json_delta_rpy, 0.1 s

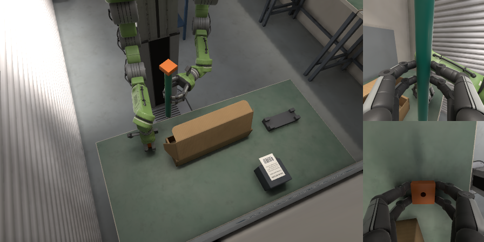R 511 -276 876, 0 -1 -100, -99 15 0, 48, tips 19 -32 146, 18 32 147, -18 31 146, -18 -33 147. L 444 -137 1133, 44 -90 0, -90 -44 0, 22, tips 19 19 145, 18 -20 145, -18 -19 145, -18 19 145. Base. Camera 971 -339 1936, -43 22 -88, 39 92 4

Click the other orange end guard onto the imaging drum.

{"right": {"grip": 0.47, "index": {"index_x": 0.0, "index_y": 1.5, "index_z": 0.0}, "middle": {"middle_x": 0.0, "middle_y": 1.5, "middle_z": 0.0}, "ring": {"ring_x": 0.0, "ring_y": -1.5, "ring_z": 0.0}}, "left": {"grip": 0.06}}
